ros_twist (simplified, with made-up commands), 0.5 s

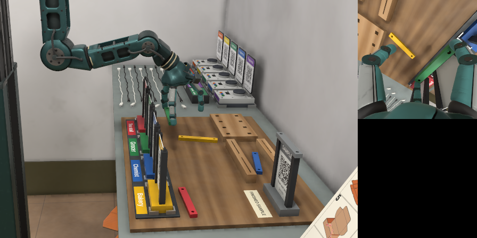R 448 -21 138, 19 1 -98, -98 -5 -19, 133, tips 0 -60 156, 71 41 152, -72 41 152. Base. Camera 202 -1348 633, 16 92 -36, 99 -16 5

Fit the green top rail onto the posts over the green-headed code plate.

twist: {linear: {x: -0.102, y: -0.010, z: 0.153}, angular: {x: 0.00, y: -0.01, z: 0.03}}
gripper: {position: 0.119}
thumb: {thumb_x: 0.000, thumb_y: 0.000, thumb_z: 0.000}
index: {index_x: 0.000, index_y: 0.000, index_z: 0.000}
middle: {middle_x: 0.000, middle_y: 0.000, middle_z: 0.000}
cmd_vel: {linear: {x: 0.000, y: 0.000}, angular: {z: 0.000}}
